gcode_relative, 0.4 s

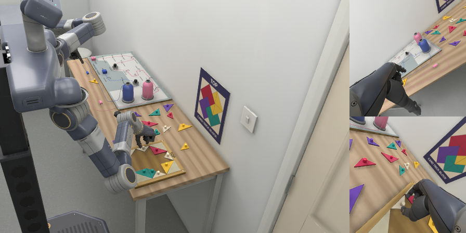R 430 -27 46, 0 -1 -100, 94 34 0, 14, tips 15 26 124, 15 68 125, 7 43 69, -10 41 61, -22 40 55. L 238 563 222, 0 0 -100, -100 0 0, 72, tips 15 12 123, 15 -106 124, 6 -44 74, -10 -40 66, -21 -39 60. Base. Camera -54 -1153 1094, 40 71 -58, 89 -44 8

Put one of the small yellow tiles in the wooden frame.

T1 G91 G1 X70.5 Y-13.2 Z26.2 A-3.5 B-1.4 C-10.5 S17.2
T1 M100 (middle) -0.7 0.1 2.9
T1 M100 (ring) 0.1 -0.3 3.4
T1 M100 (little) -0.1 -0.1 1.5
T2 G91 G1 X0.0 Y0.0 Z0.0 A0.0 B0.0 C0.0 S71.8
